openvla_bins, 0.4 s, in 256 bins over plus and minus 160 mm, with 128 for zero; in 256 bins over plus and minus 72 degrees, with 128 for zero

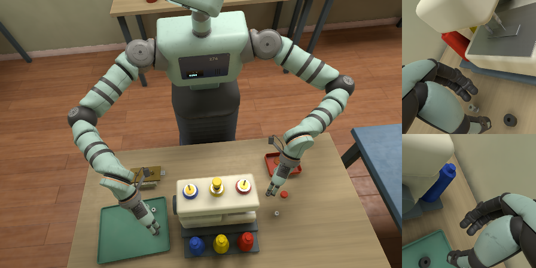R -158 280 733, 4 55 83, 56 68 -48, 31, tips 13 17 105, 20 61 105, 6 61 105. L 260 184 821, 6 54 84, 44 -77 47, 32, tips 13 -17 105, 20 -61 106, 6 -61 105. Base. Camera 903, -6 -55 -83

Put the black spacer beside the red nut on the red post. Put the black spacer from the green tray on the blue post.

121 168 176 128 129 127 98 128 128 128 128 128 128 128 128 128 133 150 163 128 128 128 100 128 128 128 128 128 128 128 128 128 128 128 128
